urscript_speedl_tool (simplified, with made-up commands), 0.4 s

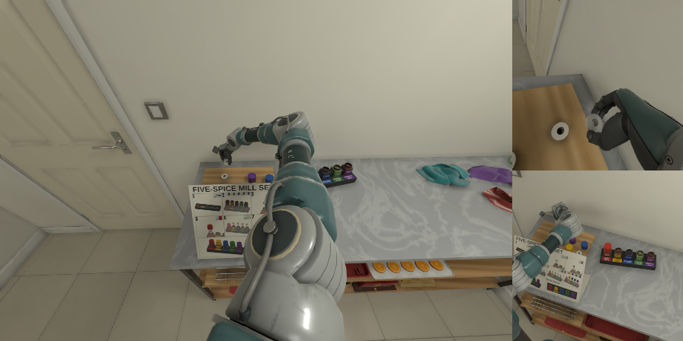R -158 615 690, 0 100 0, -63 0 78, 29, tips 15 23 124, 24 67 126, 6 66 125, -10 43 56, -22 42 51. Base. Head -70 45. Camera 709, 0 71 71, 100 0 0

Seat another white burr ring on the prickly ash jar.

speedl(in_tool([0.003, 0.001, 0.000, 0.00, 0.00, 0.00]), a=5)
rq_move(218)
set_thumb([0.000, 0.000, 0.000])
set_index([0.000, 0.000, 0.000])
set_middle([0.000, 0.000, 0.000])
set_ring([0.000, 0.000, 0.000])
set_little([0.000, 0.000, 0.000])
set_base([-0.098, -0.040, 0.001])
set_head([0.00, 0.00])
